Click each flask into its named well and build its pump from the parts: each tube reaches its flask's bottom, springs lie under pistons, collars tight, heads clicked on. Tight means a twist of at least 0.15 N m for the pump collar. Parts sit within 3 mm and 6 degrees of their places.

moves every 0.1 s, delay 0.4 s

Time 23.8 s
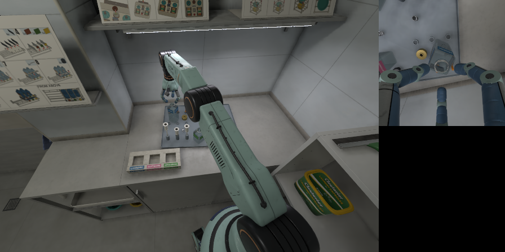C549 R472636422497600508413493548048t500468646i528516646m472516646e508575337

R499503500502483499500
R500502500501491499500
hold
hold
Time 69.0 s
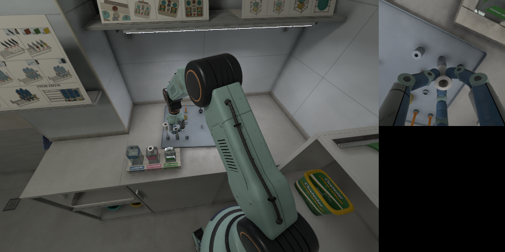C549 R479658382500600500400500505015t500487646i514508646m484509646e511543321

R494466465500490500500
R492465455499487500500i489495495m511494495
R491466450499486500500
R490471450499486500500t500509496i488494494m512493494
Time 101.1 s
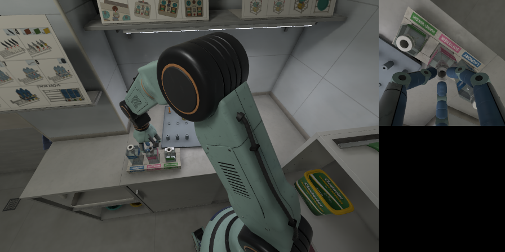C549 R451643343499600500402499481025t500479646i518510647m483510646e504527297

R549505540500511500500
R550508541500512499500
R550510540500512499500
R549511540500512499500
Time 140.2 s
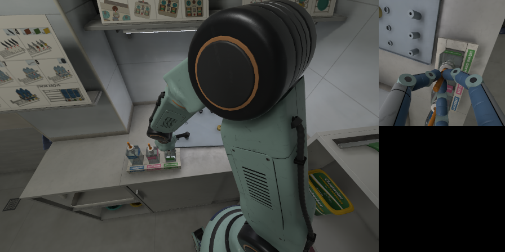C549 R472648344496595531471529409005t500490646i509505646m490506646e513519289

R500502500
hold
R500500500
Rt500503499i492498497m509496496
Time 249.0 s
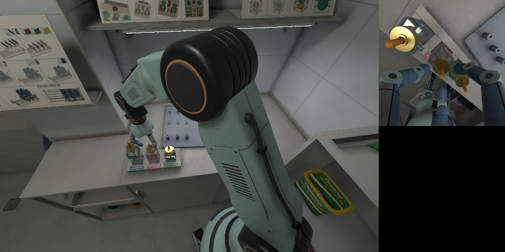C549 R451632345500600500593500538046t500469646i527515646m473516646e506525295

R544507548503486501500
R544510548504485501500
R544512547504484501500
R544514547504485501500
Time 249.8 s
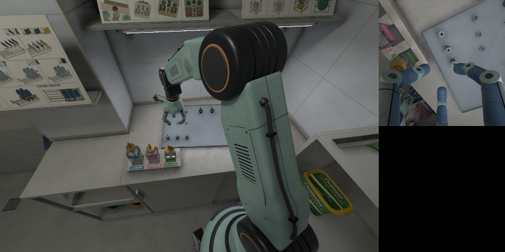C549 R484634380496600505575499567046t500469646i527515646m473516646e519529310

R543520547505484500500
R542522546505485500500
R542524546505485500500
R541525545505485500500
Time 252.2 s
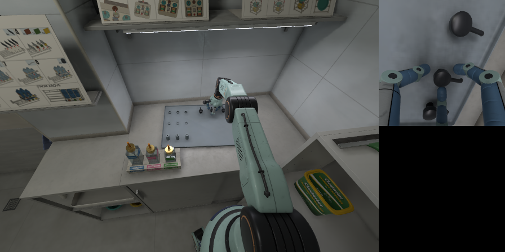C549 R541679442490598518519484597046t500469646i527515646m473516646e545592348

Rt500505500i496498500m504498500
Rt500505500i496498500m504498500
Rt500505500i496498500m504498500
Rt500505500i496498500m504497500
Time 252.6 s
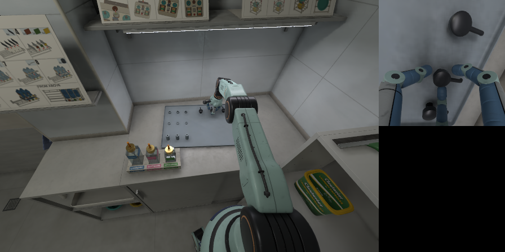C549 R541679442490598518519484597037t500474646i523513646m477514646e545592348

Rt500499500i496498500m504497500
Rt500506498i493496497m506496497
Rt500519491i478487487m522488487
Rt500530482i466480474m534481474
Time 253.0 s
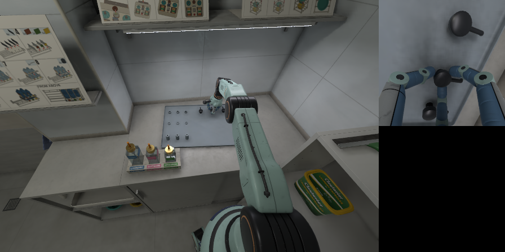C549 R541679442490598518519484597028t500479647i519511647m481512647e545592348

Rt500532479i463478469m537479469
Rt500528482
hold
hold
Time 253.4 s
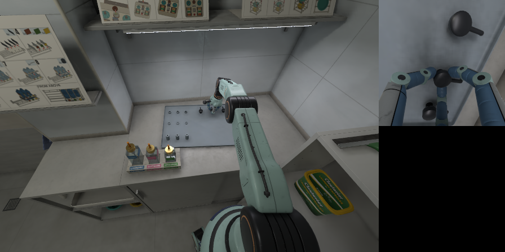C549 R541679442490598518519484597021t500484645i517510646m483510645e545592348

R499491499t500527483
R498481498
R492475493500498499500
R484474485500494498500
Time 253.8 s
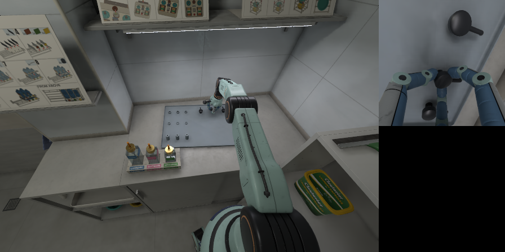C549 R541679442490598518519484597021t500484645i517510646m483510645e545592348

R473472476500487497500
R464469468499478495500
R459469463498469493500i463479469m537481470
R457471461498462492500
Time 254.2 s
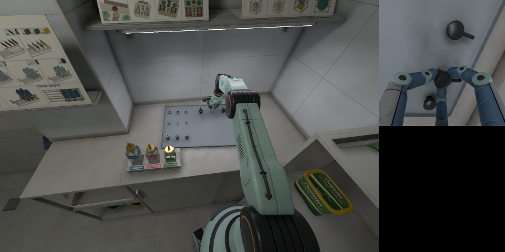C549 R538669439490598518515484598021t500484645i517510646m483510645e543579346

R456473461497458493500
R455474460496457493500
R455475460496458494500
R454475459496458495500
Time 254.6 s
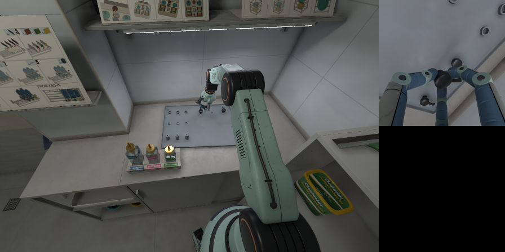C549 R518655421494599512463486592021t500484645i517510646m483510645e533557337

R454476459495457496500
R454477460495458496500
R453478460495458497500
R454479459494458498500
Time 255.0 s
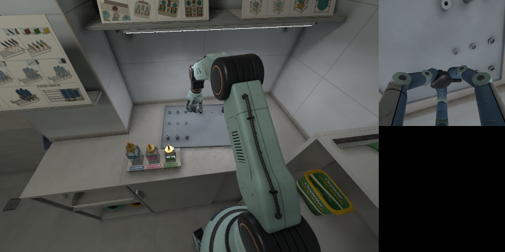C549 R498644404497600505415495552021t500484645i517510646m483510645e523545327

R454480458493458499500
R454480459493459500500
R453481459493458501500t500526484i463480469m538482470
R452482459493458501500
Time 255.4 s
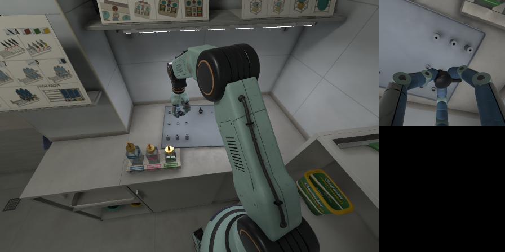C549 R480635388501600498400501498021t500484645i517510646m483510645e514538318

R452483459492459502500
R453485459492460503500
R454486459492463503500
R454488459493468503500
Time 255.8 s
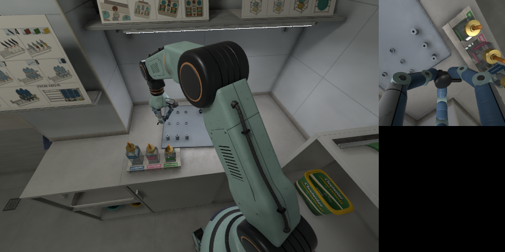C549 R457626367506599490426497433021t500484645i517510646m483510645e505535310

R459494463494477503500
R466499469496486502500
R477504479498494501500i462480468m538482469
R486508488
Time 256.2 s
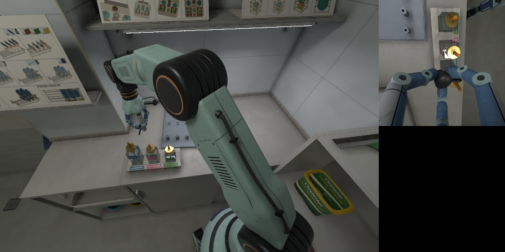C549 R439621351509598484466488407021t500484645i517510646m483510645e495538304

R494506495
R499502499500500501500
hold
hold
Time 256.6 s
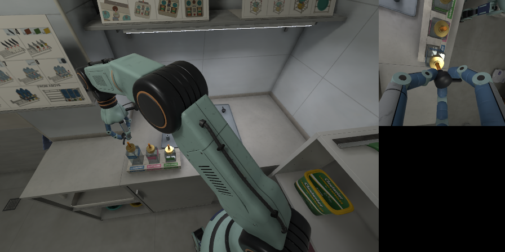C549 R428622341510598482479484404021t500484645i517510646m483511645e489541301

hold
R500502501498499501500
R501503501496499501500
R501504501496499501500
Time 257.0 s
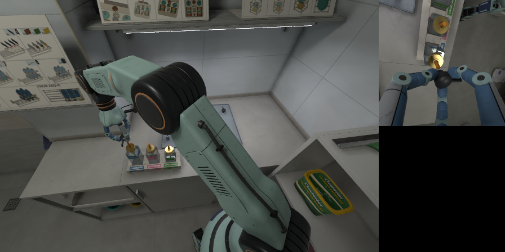C549 R428622341509598482479484404021t500484645i517510646m483511645e489540301

R500504501496499502500
R500504501496499502500t500525485i461481467
R501504501496499502500
R501505501496499502500
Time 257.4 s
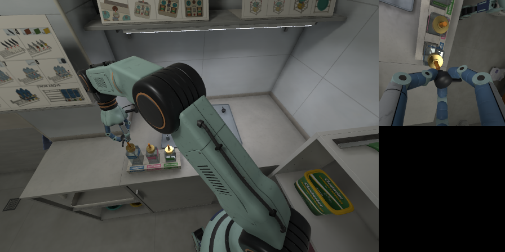C549 R428624341508597478481480404021t500484645i517510646m483511645e489542302

R501505501496498502500
R501504501496498502500
R500504501496499502500
R500505501
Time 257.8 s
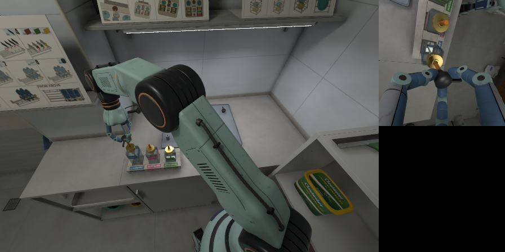C549 R428626341506596472483473405021t500484645i517511646m483511645e489544305

R501506500499500500500
R500506499499500500500
R500506500t500524486m539482468
R500508500
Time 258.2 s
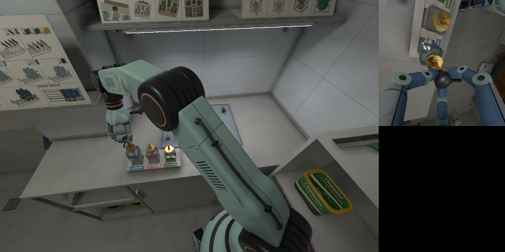C549 R428627342504594467485468406021t500484645i517511646m483511645e489545307

R500510500t500523486i462481468m538482469
R500511500500500500500
R499500500t500525483i464479471m535479472
Rt500520487i480488484m518480483
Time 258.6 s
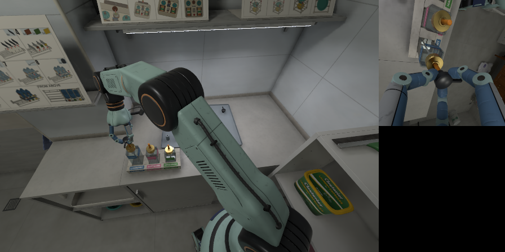C549 R428629342504594466486467407019t500486644i517510645m484511645e488546308

hold
Rt500521486i479488482m517479482
Rt500524484i477487480m520478480
Rt500525483i476487478m521477478
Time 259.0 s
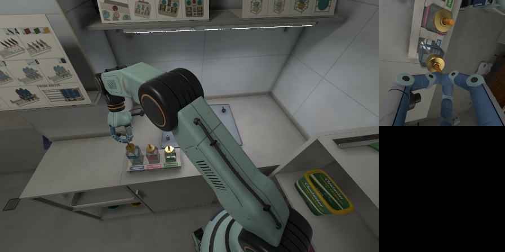C549 R428629342504594467486467407000t500492641i502501638m501510637e489546307

R500496500t500524485i478487481m519478480
R500490500t500501503i507503507m489495507
R500487500
R501487500i506502505
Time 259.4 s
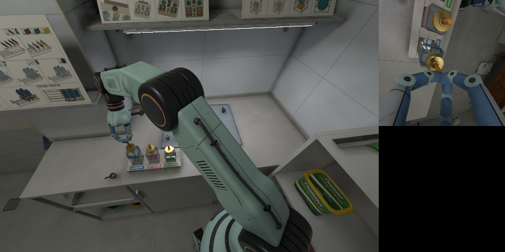C549 R428629342504594466486467407000t500492643i502500640m501510640e489546307

R500491500t500504500i502500503m499496501
R500496500t500503499i499498501m502498500
R500499500t500503499i498497500m504498500
Rm504498500
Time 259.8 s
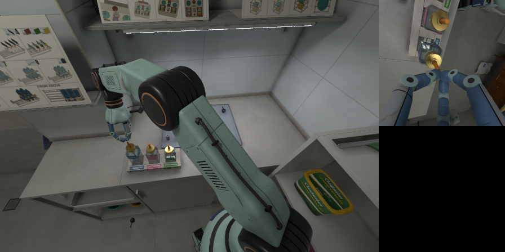C549 R428623342504594467485467407003t500491647i507503646m490506647e489545307

Rt500504497i497497497m503498497
Rt500505498i496496497m504498497
Rt500505498
Rt500505498m504498498
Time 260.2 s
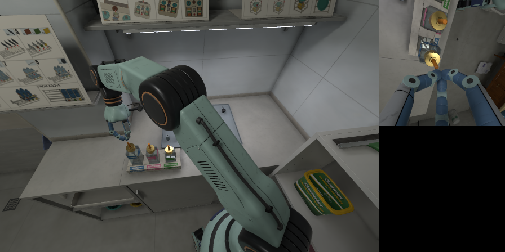C549 R428623342504594467485467407000t500491648i507503647m493504648e489544306

hold
hold
hold
Rt500504498
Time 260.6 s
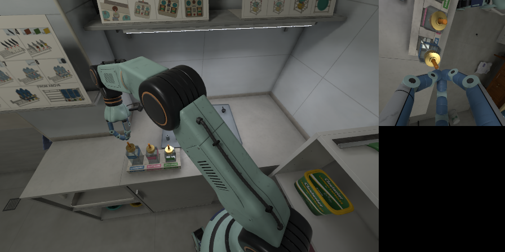C549 R428623342504594467485467407000t500492647i507502647m493504646e489544306

Ri496497498
hold
hold
hold
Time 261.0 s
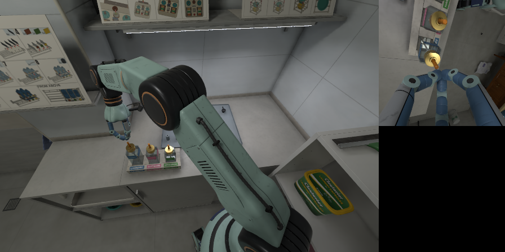C549 R428623342504594466485467407000t500492647i507502647m493504646e489544306

hold
hold
hold
Rt500503498
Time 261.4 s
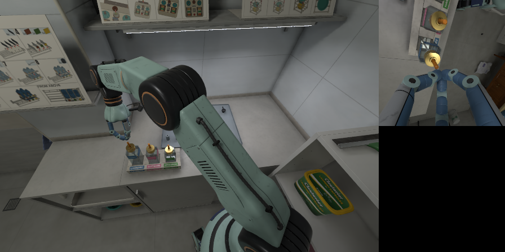C549 R428623342504594466485467407000t500492647i507503647m493504646e489544306

hold
hold
Ri497498498
B500501502
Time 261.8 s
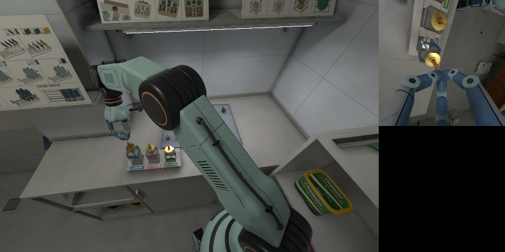C549 R428623342504594466485467407000t500492647i507503647m493504646e489544306

B501503508
Rm504498498 B501507517
Ri497498498 B502511526
B502514534
Rt500503498 B502517542
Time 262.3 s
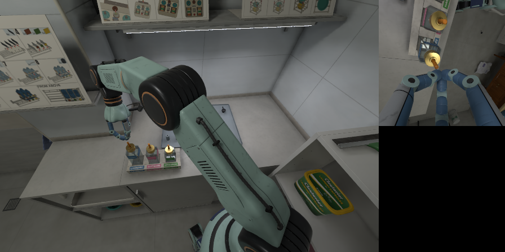C549 R428623342504594466485467407000t500492647i507503647m493504646e489544306

B503520549
B503523556
Rm504498498 B503526562
B503528567
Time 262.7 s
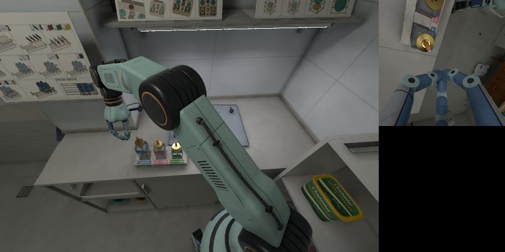C549 R428623341504594466485467407000t500492647i507503646m493504646e487544305

B503529572
B503530575
B504532578
B504533580
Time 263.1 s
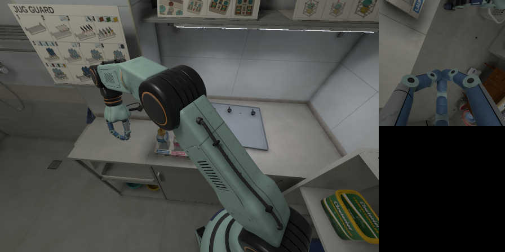C549 R428623341504594466485467407000t500492647i507503646m493504646e486544304

B504533581
B503533580
B503533580
B503532579
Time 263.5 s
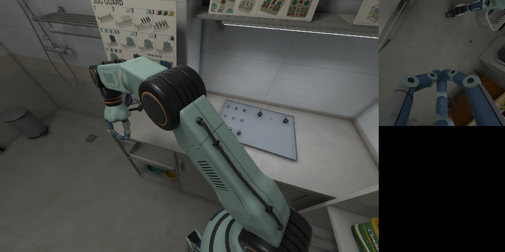C549 R428623342504594466486467407000t500492647i507503646m493504646e486544304

B504531575
B504529571
B503526565
B503524560
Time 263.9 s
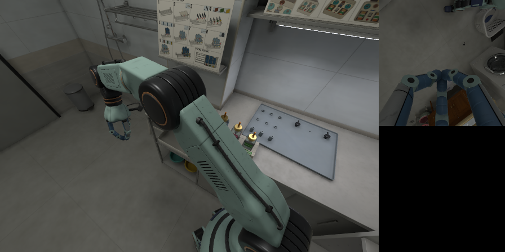C549 R428623342504594467485467407000t500492647i507503646m493504646e490544306

B503522554
B502520548
B502517540
B502513531
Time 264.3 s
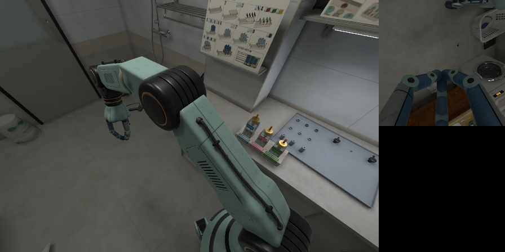C549 R428623342504594467485467407000t500492647i507503646m493504646e487544305

B502509523
B501505514
hold
B501500503
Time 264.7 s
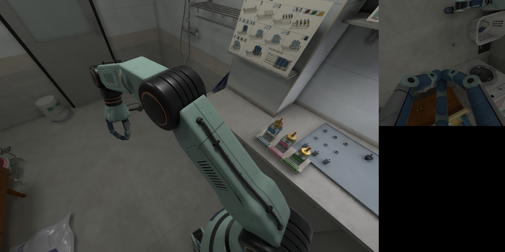C549 R428623342504594467485468407000t500492647i507503646m493504646e489544306

B502500507
B504501513
B505502519
B507502524
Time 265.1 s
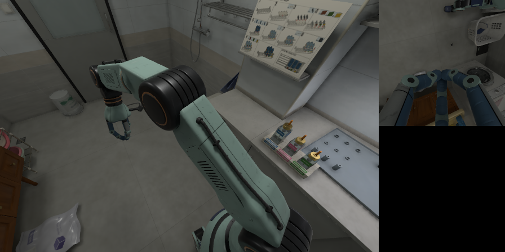C549 R428623342504594467485467407000t500492647i507503646m493504646e489544307

B508502529
B510502534
B511502539
B512502544
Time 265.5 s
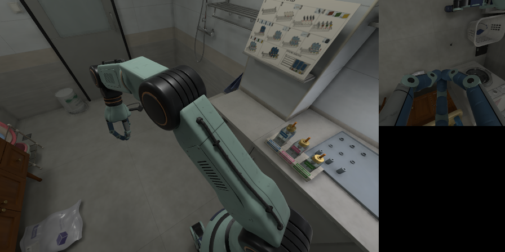C549 R428623342504594467485467407000t500492647i507503646m493504646e489544307

B513503548
B515503552
B516503556
B517504561
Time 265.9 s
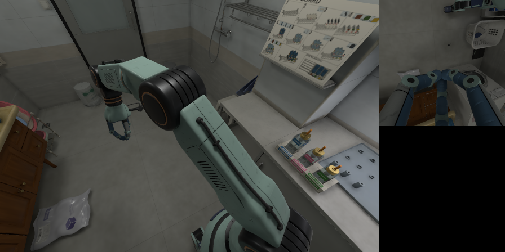C549 R428623342504594467485467407000t500492647i507503646m493504646e489544306

B518504564
B519504568
B520505572
B521505574
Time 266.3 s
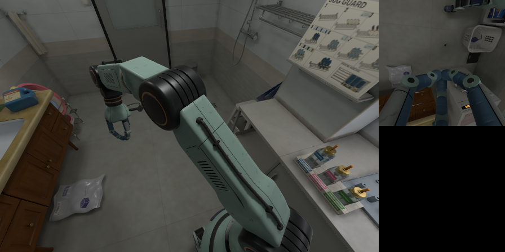C549 R428623342504594467485467407000t500492647i507503646m493504646e488544306

B521505576
B522505579
Ri497498498 B522506580
B523506581
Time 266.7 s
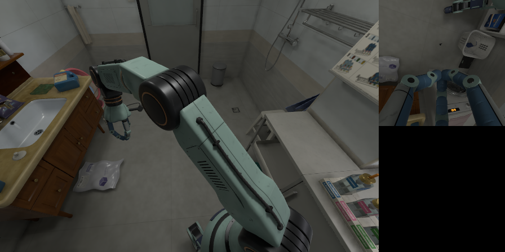C549 R428623342504594467486467407000t500492647i507503646m493504646e487544306

B523506583
B524506585
B524506586
B524506585
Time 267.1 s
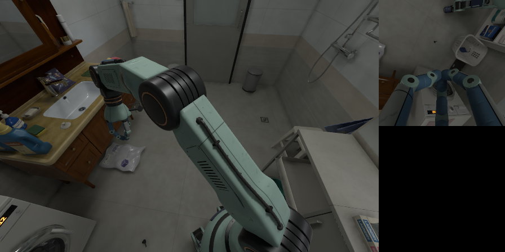C549 R428623342504594467485467407000t500492647i507503646m493504646e487544306

B523506585
B523505585
B523505585
B523506583
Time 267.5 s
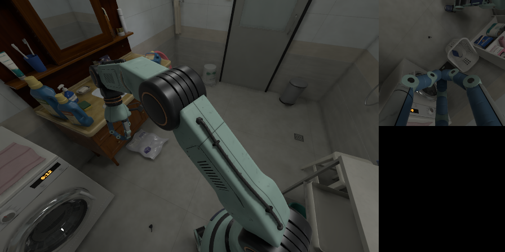C549 R428623341504594466485467407000t500492647i507503646m493504646e487544306

B523506581
B523505579
B522505577
B521505576
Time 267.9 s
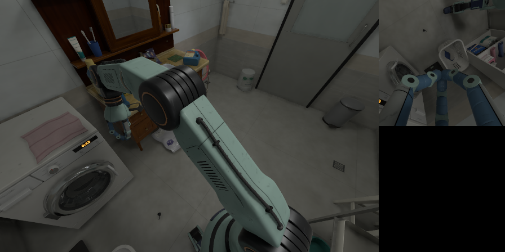C549 R428623342504594467486467407000t500492647i507503646m493504646e489544306

B520505573
B519505570
B518504566
B518504563
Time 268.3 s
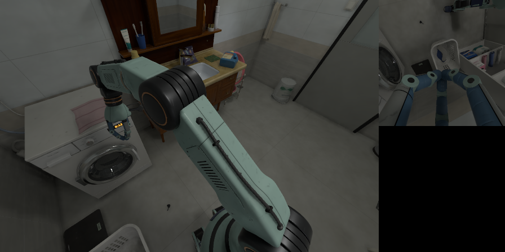C549 R428623341504594466485467407000t500492647i507503646m493504646e487544306

B517504560
B515503555
B514503551
B513503546
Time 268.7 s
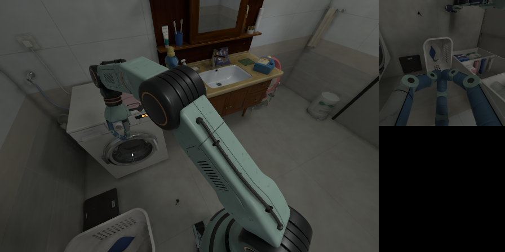C549 R428623342504594467485467407000t500492647i507503646m493504646e488544306

B512502541
B510502536
B509502532
B507501527
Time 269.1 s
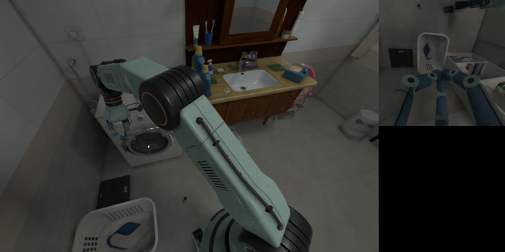C549 R428623342504594467486467407000t500492647i507503646m493504646e489544306

B506501521
B505501516
B503501511
hold
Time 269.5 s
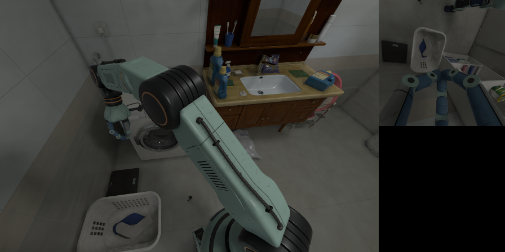C549 R428623342504594467485467407000t500492647i507503646m493504646e490544306

hold
hold
hold
hold
